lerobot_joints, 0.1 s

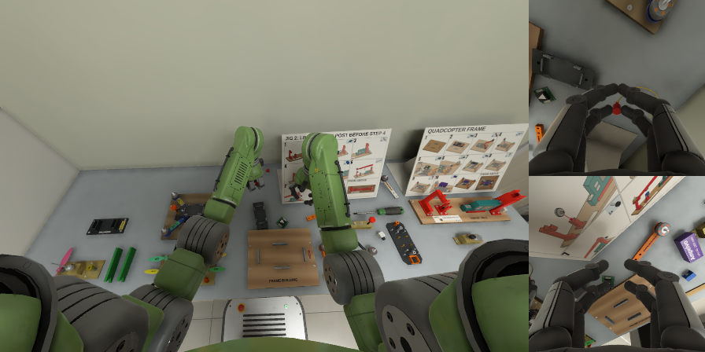R joints -6 -27 87 53 119 148 -109, 464 -162 124, 0 0 -100, -59 -81 0, 21, tips 18 -19 146, 18 19 147, -18 19 147, -18 -19 146. L joints -20 6 59 40 131 133 -1, 545 32 84, 1 0 -100, 88 48 0, 0, tips 18 8 146, 18 -5 146, -18 -13 146, -18 14 146. Torso joints 726. Base. Head -2 54. Camera 107 -3 744, 59 -2 -81, -3 -100 0
{"right_j1.pos": -5.5, "right_j2.pos": -27.1, "right_j3.pos": 87.3, "right_j4.pos": 52.8, "right_j5.pos": 119.4, "right_j6.pos": 148.3, "right_j7.pos": -108.8, "right_grip.pos": 17, "right_thumb_x.pos": 18.4, "right_thumb_y.pos": -18.8, "right_thumb_z.pos": 146.2, "right_index_x.pos": 18.4, "right_index_y.pos": 18.5, "right_index_z.pos": 146.7, "right_middle_x.pos": -18.4, "right_middle_y.pos": 18.8, "right_middle_z.pos": 146.5, "right_ring_x.pos": -18.4, "right_ring_y.pos": -18.7, "right_ring_z.pos": 146.3, "left_j1.pos": -19.6, "left_j2.pos": 6.1, "left_j3.pos": 59.3, "left_j4.pos": 40.3, "left_j5.pos": 131.0, "left_j6.pos": 133.0, "left_j7.pos": -0.7, "left_grip.pos": 0, "left_thumb_x.pos": 18.4, "left_thumb_y.pos": 7.7, "left_thumb_z.pos": 146.0, "left_index_x.pos": 18.4, "left_index_y.pos": -5.3, "left_index_z.pos": 146.0, "left_middle_x.pos": -18.4, "left_middle_y.pos": -13.0, "left_middle_z.pos": 146.1, "left_ring_x.pos": -18.4, "left_ring_y.pos": 13.6, "left_ring_z.pos": 146.0, "t1.pos": 726.2, "forward.pos": 0.0, "left.pos": 0.0, "turn_left.pos": 0.0, "pan.pos": -1.7, "tilt.pos": 53.7}

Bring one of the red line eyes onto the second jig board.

{"right_j1.pos": -5.5, "right_j2.pos": -27.0, "right_j3.pos": 87.3, "right_j4.pos": 52.8, "right_j5.pos": 119.4, "right_j6.pos": 148.3, "right_j7.pos": -108.8, "right_grip.pos": 17, "right_thumb_x.pos": 18.4, "right_thumb_y.pos": -18.7, "right_thumb_z.pos": 146.2, "right_index_x.pos": 18.4, "right_index_y.pos": 18.4, "right_index_z.pos": 146.7, "right_middle_x.pos": -18.4, "right_middle_y.pos": 18.7, "right_middle_z.pos": 146.5, "right_ring_x.pos": -18.4, "right_ring_y.pos": -18.5, "right_ring_z.pos": 146.3, "left_j1.pos": -18.5, "left_j2.pos": 2.1, "left_j3.pos": 62.2, "left_j4.pos": 43.0, "left_j5.pos": 128.7, "left_j6.pos": 136.6, "left_j7.pos": 3.7, "left_grip.pos": 0, "left_thumb_x.pos": 18.4, "left_thumb_y.pos": 4.8, "left_thumb_z.pos": 144.6, "left_index_x.pos": 18.4, "left_index_y.pos": -1.3, "left_index_z.pos": 144.0, "left_middle_x.pos": -18.4, "left_middle_y.pos": -8.3, "left_middle_z.pos": 144.5, "left_ring_x.pos": -18.4, "left_ring_y.pos": 9.3, "left_ring_z.pos": 144.5, "t1.pos": 726.2, "forward.pos": 0.0, "left.pos": 0.1, "turn_left.pos": 0.0, "pan.pos": -1.7, "tilt.pos": 53.7}
